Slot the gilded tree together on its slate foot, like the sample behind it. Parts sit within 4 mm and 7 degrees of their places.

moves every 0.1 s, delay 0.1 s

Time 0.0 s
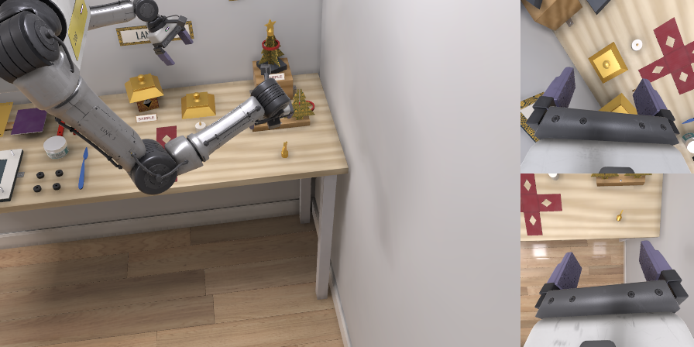C546 R496744539496581558596488524094e429718469 L423756638547588492447521418094e326707611

hold
B501500497
B502500488
B504500476
B506500464
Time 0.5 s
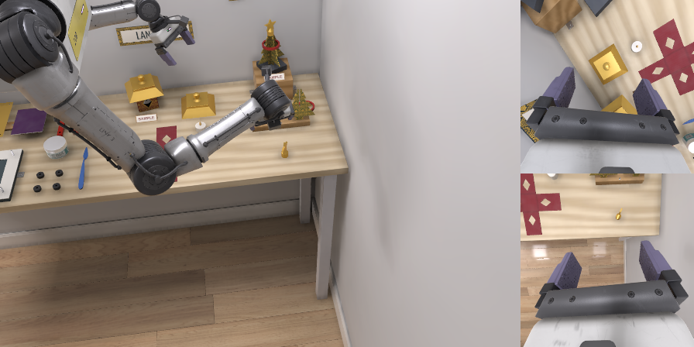C546 R497744536497581558597488522094e429718468 L426756637547588491445521419094e327707611

B508500453
B510501442
B511501434
B513502427
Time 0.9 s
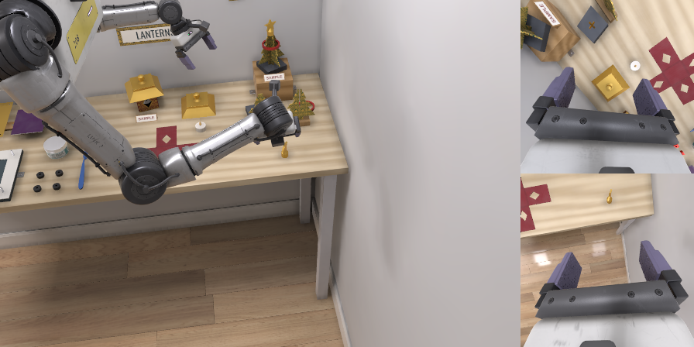C546 R501744519506581558599488508094e425718462 L445756629545588485435521427094e342707616

B514503422
B514504419
B514504417
B514505418
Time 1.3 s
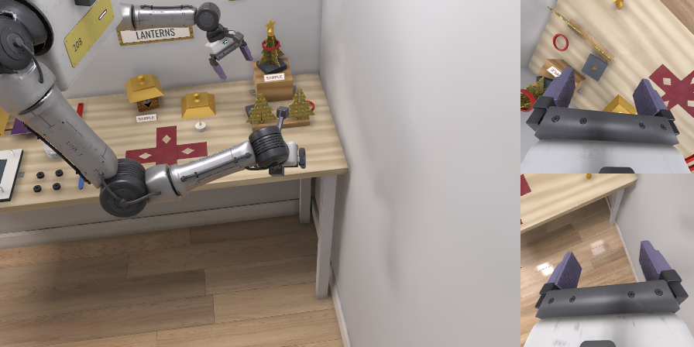C546 R504743492518581556598488486094e417718453 L474756611541588475420521444094e370707622

B513506421
B512506425
B510506431
B508506440
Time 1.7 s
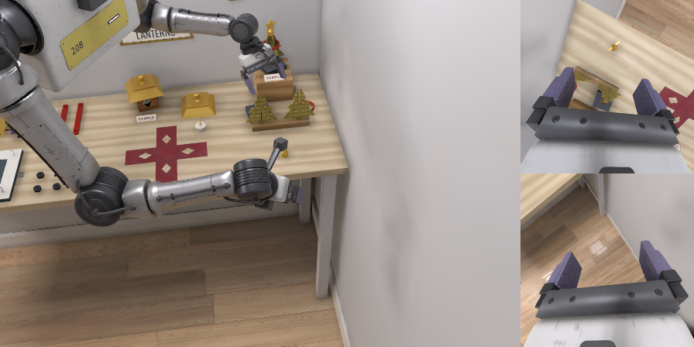C546 R500744466530581550593488464094e407718447 L498756589534588467410521463094e399707622

B507505450
B506504460
B504503471
B502502484
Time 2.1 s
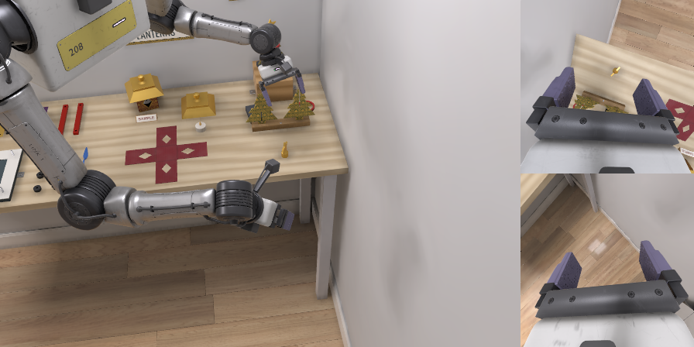C546 R495743451537581545587488452094e399718445 L509756573529588462405521476094e418707619

hold
hold
hold
hold
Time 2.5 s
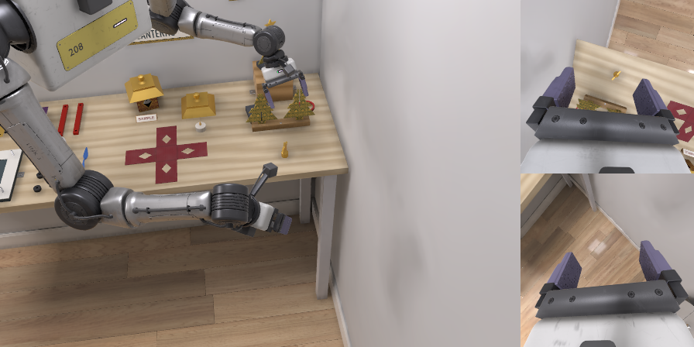C546 R494744449538581545586488450094e398718445 L510756572529588462405521477094e421707619

hold
L500500500503509496500
L500500500506519492500
L500500501509529487500
L501500500511537483500
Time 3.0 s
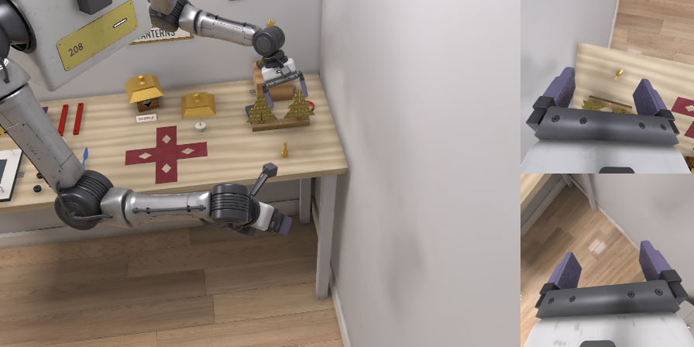C546 R494744449537581545586488450094e398718445 L510756571528588462404527490094e423705621

L500500500513543481500
L500499500515547480500e529468531
L500499500515548479500
L500500500515549478500
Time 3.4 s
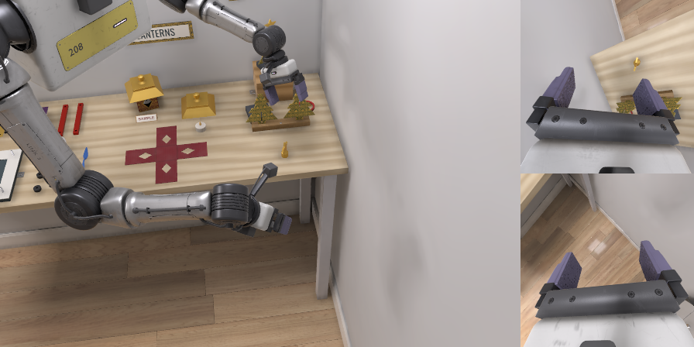C546 R494744449537581545586488450094e398718445 L510756571529588462425545549094e431695633

L500500500515549478500e537463522
L500500501515548479500
L500499500514545480500
L500500500513542482500
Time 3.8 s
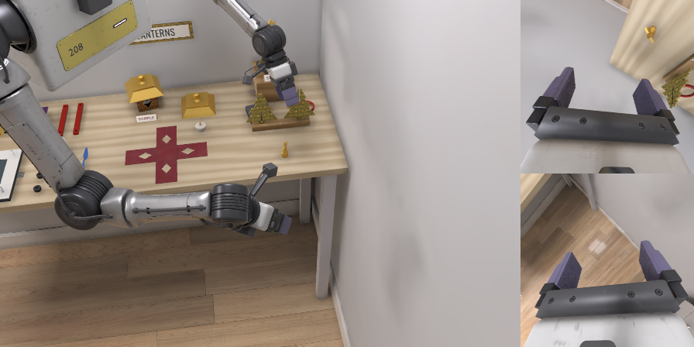C546 R494744449538581545586488450094e398718445 L511756572529588462490542590094e446681642

L500500500511534485500
L501500500508525489500
L499500500504513494500
hold
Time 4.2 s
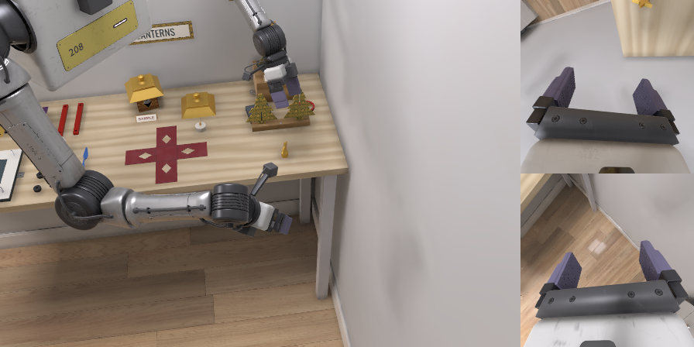C546 R495744449538581545586488450094e398718445 L511756572529588462542524587094e457671645

L499500500500500500500
hold
L500500500500501500500
L500502502502504500500
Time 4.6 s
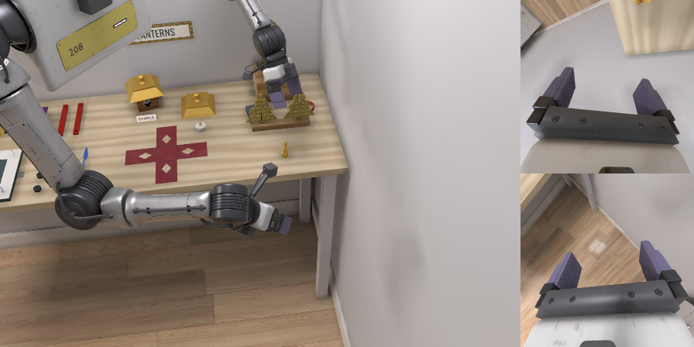C546 R494744449537581545586488450094e398718445 L510756571529588462546522586094e458670645

L500503504505508498500
L501503506508512497500
L500504507510515496500
L500505508511517496500
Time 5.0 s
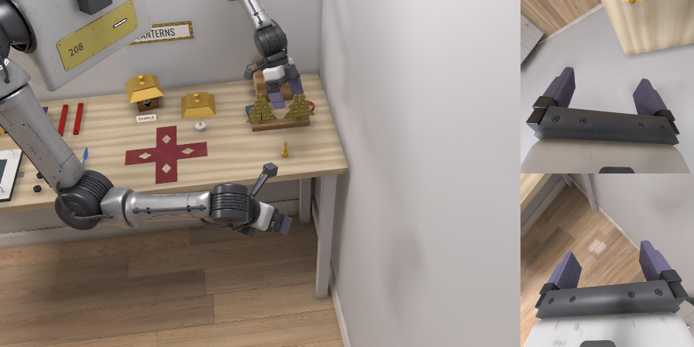C546 R494744449537581545586488450094e398718445 L510757573527589464555516582094e462667645

L500505508511517496500
L500504508510517496500
L501504508510517495500
L501505508510517495500
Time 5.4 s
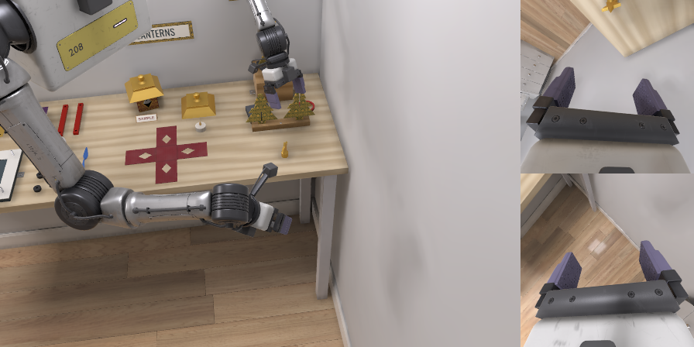C546 R494744449538581545586488450094e398718445 L510759576524593472574501567094e469663644

L500505508511517496500
L500504508511517496500
L501504508511517496500
L500505509510517496500
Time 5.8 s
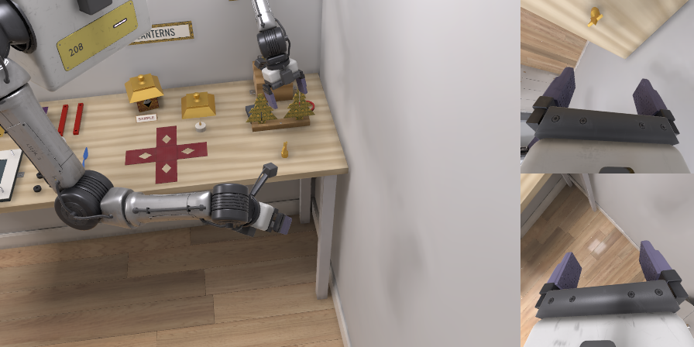C546 R494744449538581545586488450094e398718445 L510760579524595481588487546094e475660642

L500504508510516496500
L500504508510516495500
L501504507511517495500
L501504508511517496500
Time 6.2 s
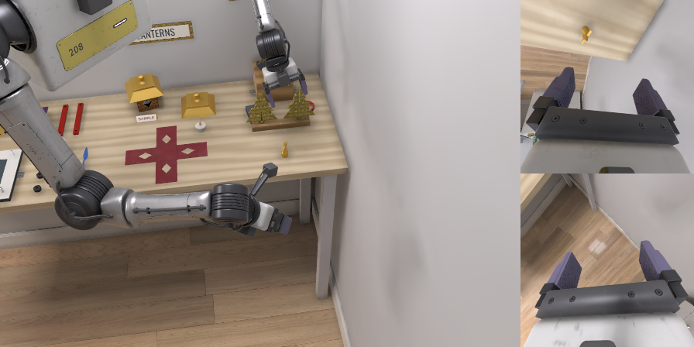C546 R494744449538581545586488450094e398718445 L510762583526596489595476522094e478659641

L501504508511517496500
L501504508510517496500
L501504508510517496500
L501504508510516495500
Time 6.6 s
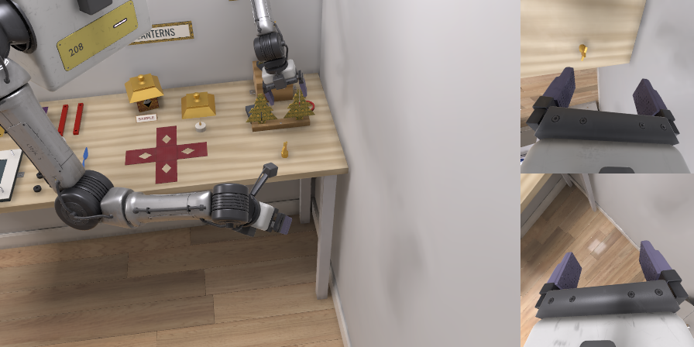C546 R494744449537581545586488450094e398718445 L511764586530595497595470494094e479660640

L501504508511516495500
L500504507511517496500
L502504507510517496500
L502504508510517496500
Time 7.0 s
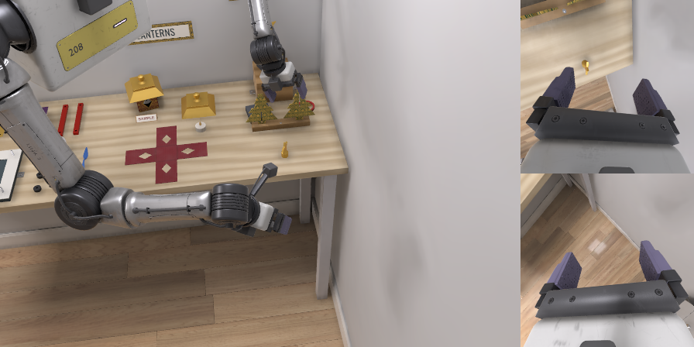C546 R494744449537581545586488450094e398718445 L511766589536593503589467467094e479661639

L501504508510517495500
L501504507511517495500
L501504507511516496500
L501504507510516496500
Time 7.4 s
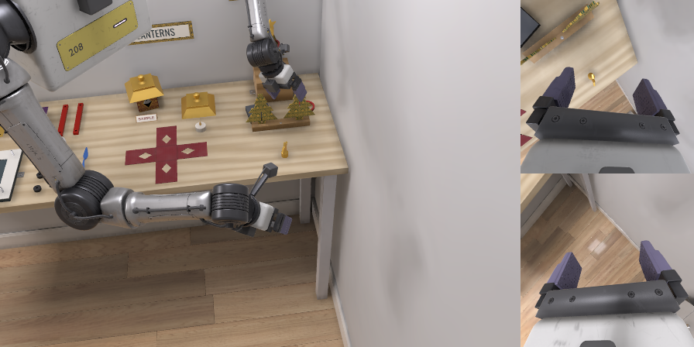C546 R494744449537581545586488450094e398718445 L512767592543590507575469442094e479662639

L501503507510517496500
L501504507510517496500
L501503507510517495500
L501504507510517495500
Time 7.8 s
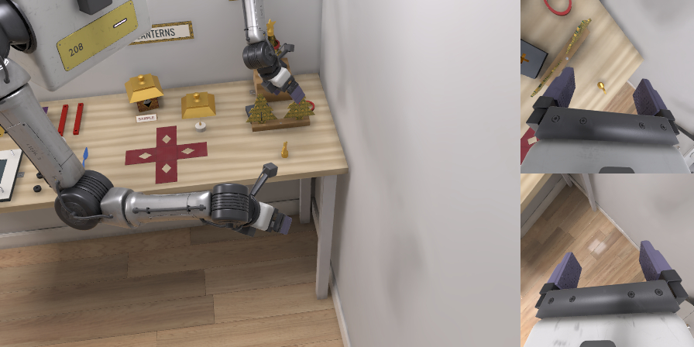C546 R494744449537581545586488450094e398718445 L512769595549587510558476422094e479663639

L501504507511517495500
L502504507511516496500
L501503506510516496500
L501503506510516496500
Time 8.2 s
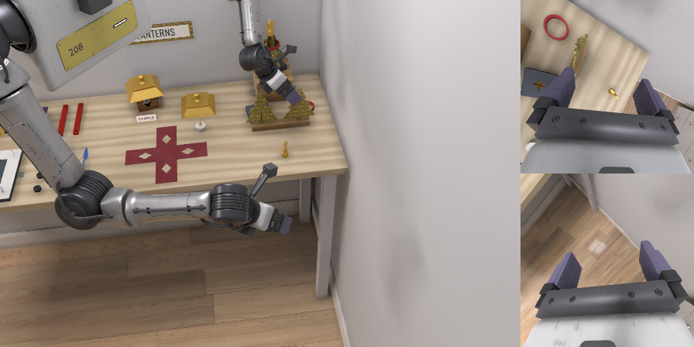C546 R494744449537581545586488450094e398718445 L512770598557582510536486408094e478665639

L501503506510516496500
L501503504508512497500
L501502503505508498500
L500501502502504499500
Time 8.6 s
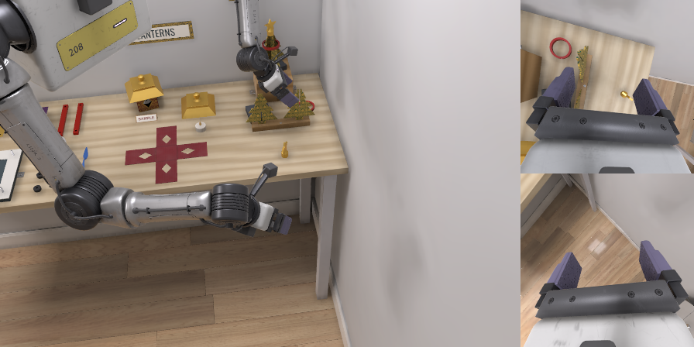C546 R494744449537581545586488450094e398718445 L513772600563578508515498401094e477666639

L500500501501502499500
hold
hold
hold
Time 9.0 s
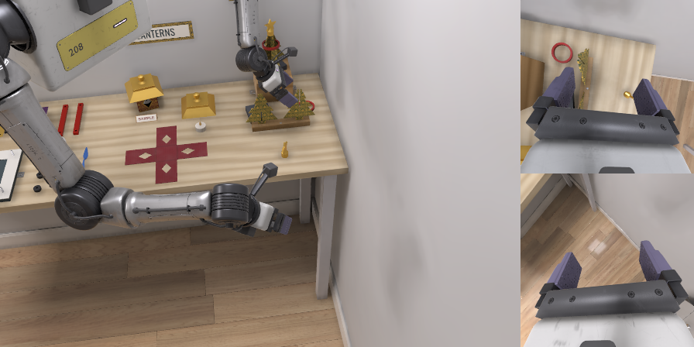C546 R494744449537581545586488450094e398718445 L513772601564577507511500401094e477666639

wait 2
L504505510500500500460
L510511521500500500460
L515517530500499500460
L518522531500499500460
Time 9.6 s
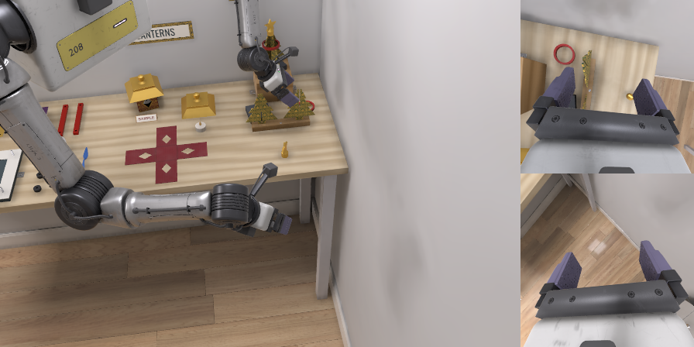C546 R494744449537581545586488450094e398718445 L514774605564577507511500401090e477666639

L519526524500499500460
L517528513500500500460
L513525504500500500463
L507519501
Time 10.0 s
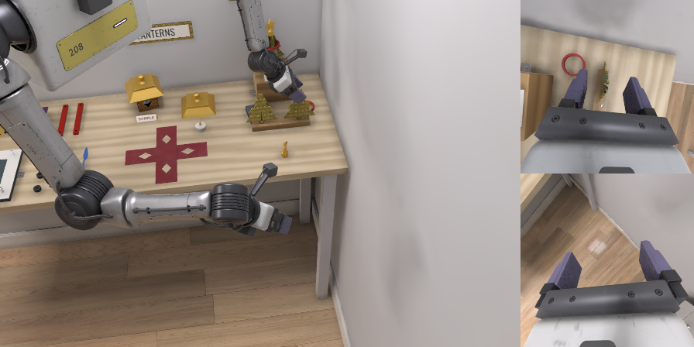C546 R494744449537581545586488450094e398718445 L522784615564577508512500401054e473673637

L504510501
hold
hold
L499500500500500500474
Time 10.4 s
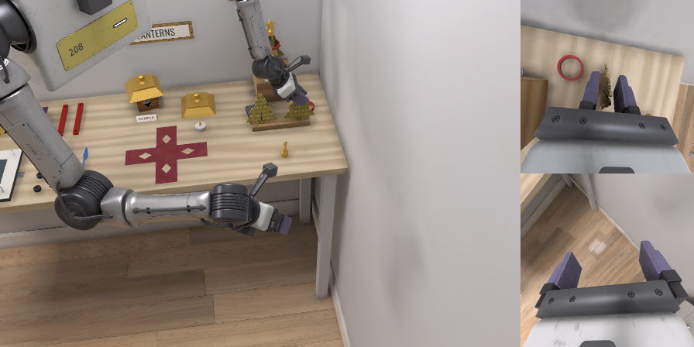C546 R494744449537581545586488450094e398718445 L524789615564577508512500401026e472679635

hold
L500500500
hold
hold
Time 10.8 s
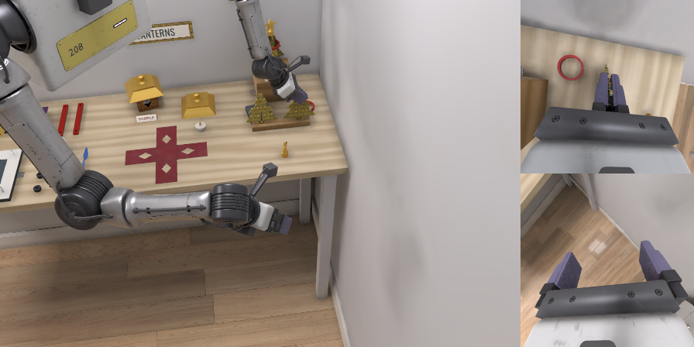C546 R494744449537581545586488450094e398718445 L524789615564577508512500401003e472679635

hold
L500491500
L498482500
L491480504500499500500
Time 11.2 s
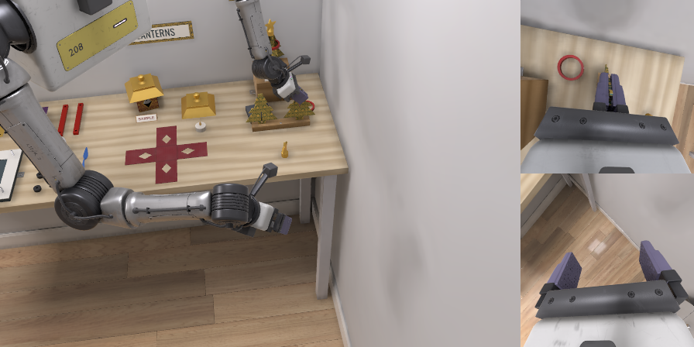C546 R494744449537581545586488450094e398718445 L524788615564577508512500401003e472678635

L481486509500497500500
L467493514500496500500
L459497518500495500500
L454501520500495500500
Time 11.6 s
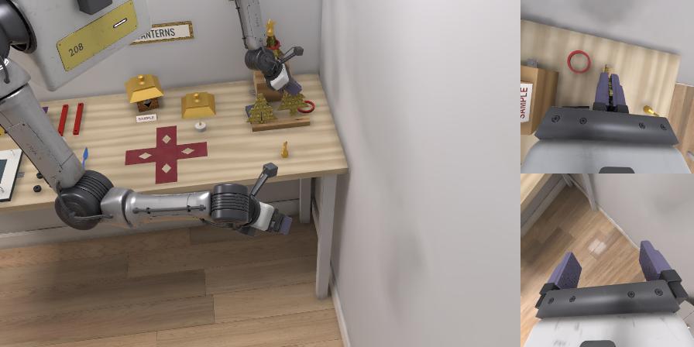C546 R494744449537581545586488450094e398718445 L516782618564577510515500401003e473670639

L454503520500495500500
L457503518500495500500
L462503517500495500500
L473503512500496500500
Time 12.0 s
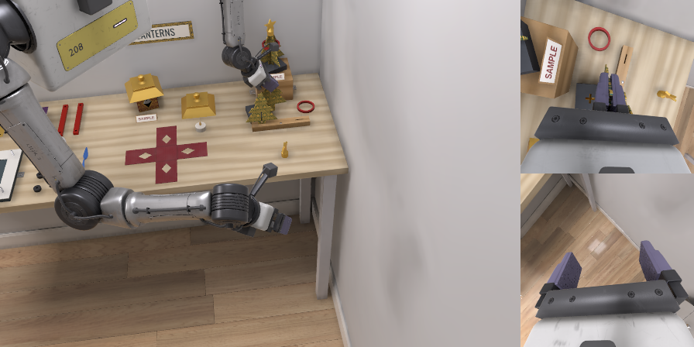C546 R494744449537581545586488450094e398718445 L498783625563577514522500402003e466669642

L482502507
L492501503500499500500
L496501502
hold
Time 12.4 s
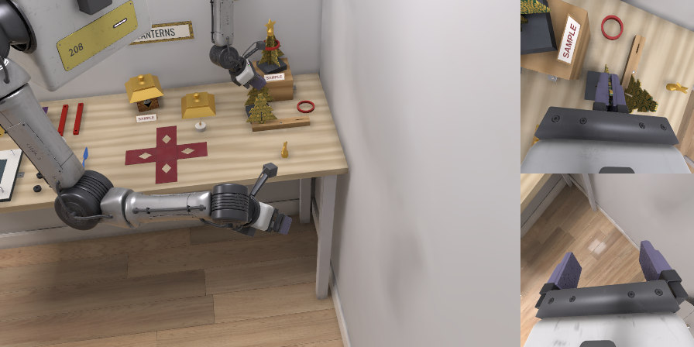C546 R494744449537581545586488450094e398718445 L489783629562577516526500403003e463669644

hold
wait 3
L500501501
L500503502500499500500
L500505502
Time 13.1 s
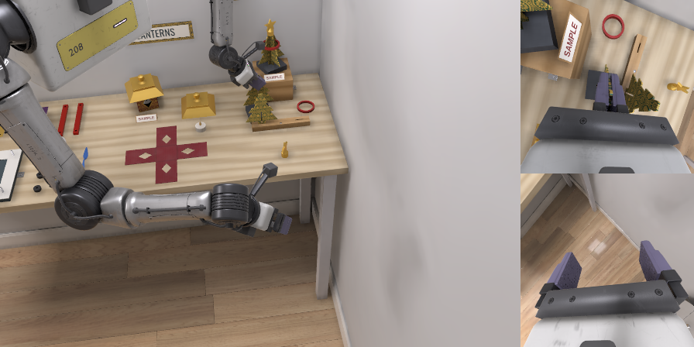C546 R494744449537581545586488450094e398718445 L489784629562577517526500403003e462670644

L500505501500499500500
L501505500
L501506500
L500506500
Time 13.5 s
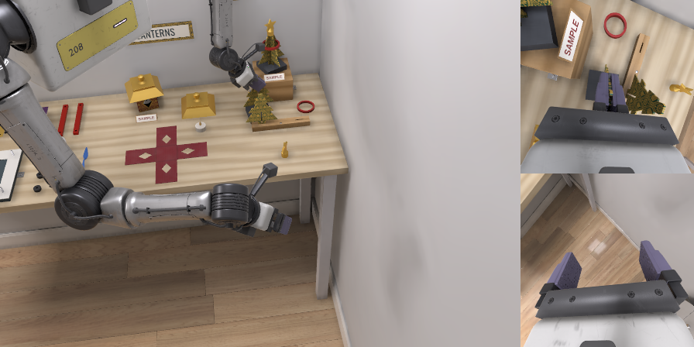C546 R494744449537581545586488450094e398718445 L489786630562577517527500404003e461671643

L500506500
L500506500
L500506500
L500504500
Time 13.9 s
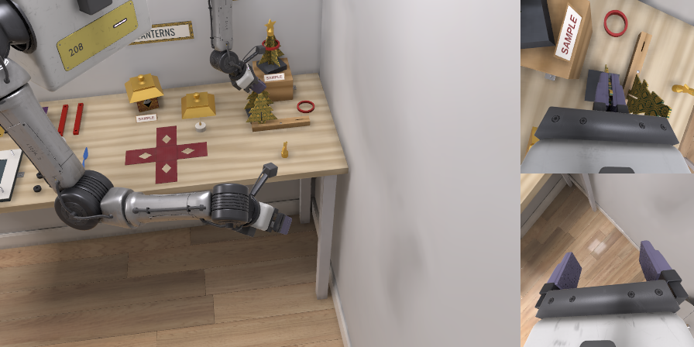C546 R494744449537581545586488450094e398718445 L489788629562577517527500404003e460674643

L500502500
hold
hold
L500500500
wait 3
L500500500500500500520
hold
hold
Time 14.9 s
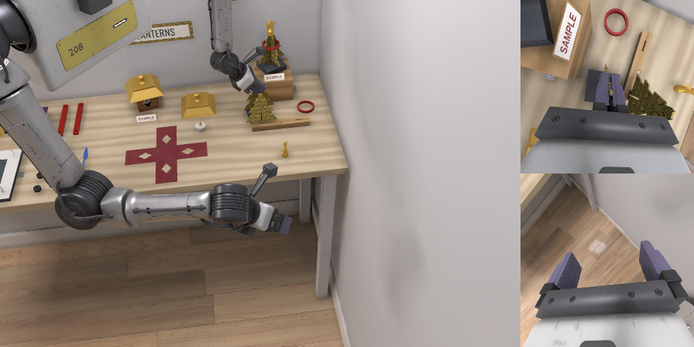C546 R494744449537581545586488450094e398718445 L489789629562577517527500404003e459675642

hold
hold
hold
hold
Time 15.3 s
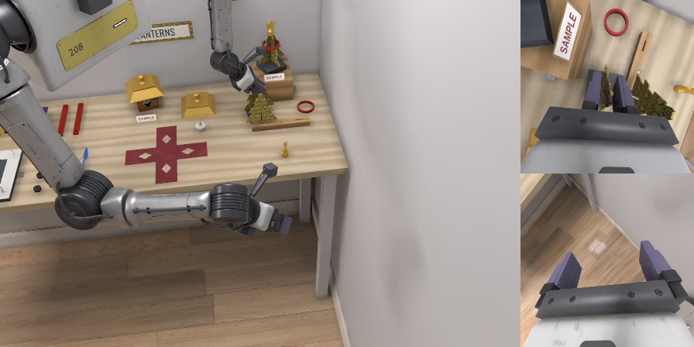C546 R494744449537581545586488450094e398718445 L489789630562577517527500404023e459675642

hold
hold
hold
hold
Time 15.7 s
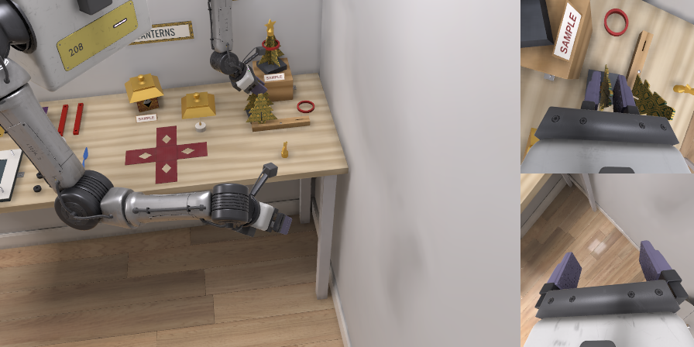C546 R494744449537581545586488450094e398718445 L489789630562577517527500404023e459675642

hold
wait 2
L496490499
L491479498500501500500
L486466497500502500500
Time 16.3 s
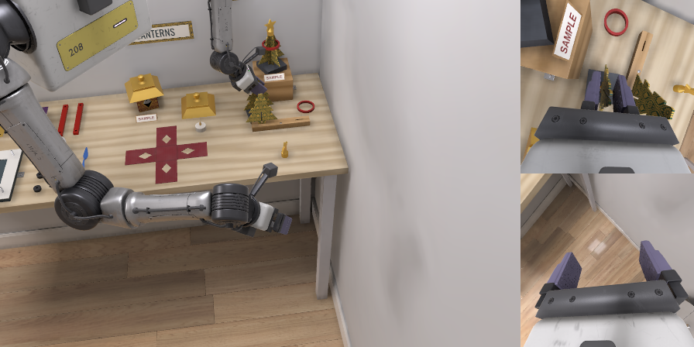C546 R494744449537581545586488450094e398718445 L488788629562577517527500404023e460674643

L482458494500503500500
L480452491500504500500e532464499
L479452489500504500500e538466493
L479458487500503500500e530475492
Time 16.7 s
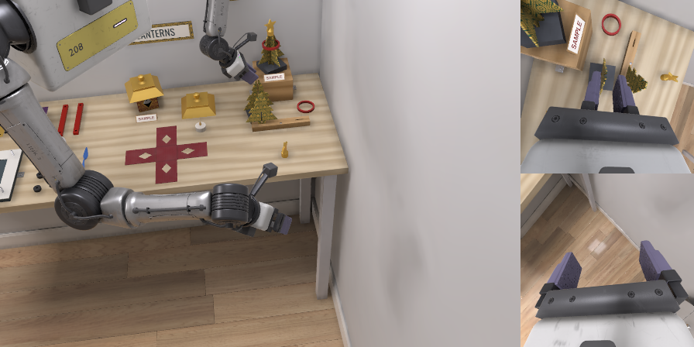C546 R494744449537581545586488450094e398718445 L481772627562577515523500403023e468660645

L479469484500502500500e517487494
L482492480500503500500e499505499
L489514476500503499500
L495535477500503500500
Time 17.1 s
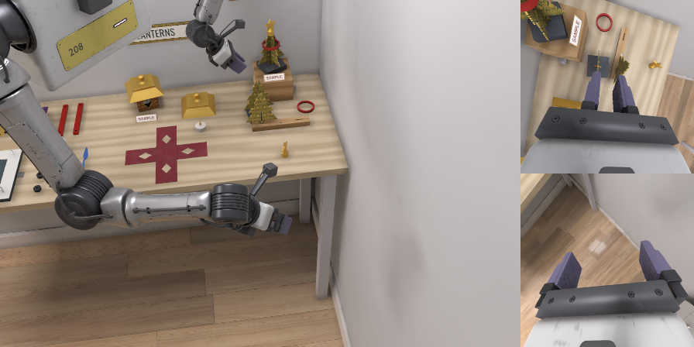C546 R495744449538581545586488450094e398718445 L474759620563577512519500402023e476654643

L501546480500503500500
L506548484500503500500
L506544487500503500500
L505533492
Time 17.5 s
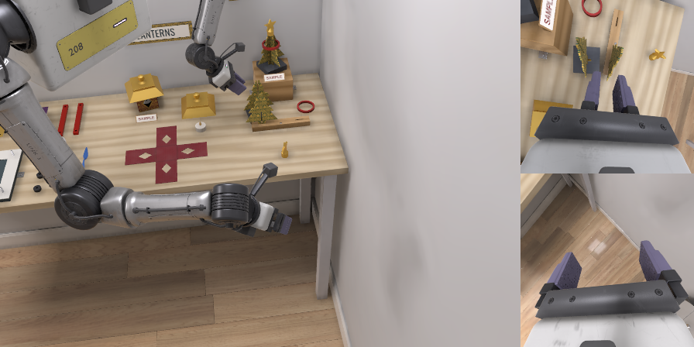C546 R494744449537581545586488450094e398718445 L473776612564577510515500401023e465670643

L503521495499502500500
L502511498
hold
L500501500
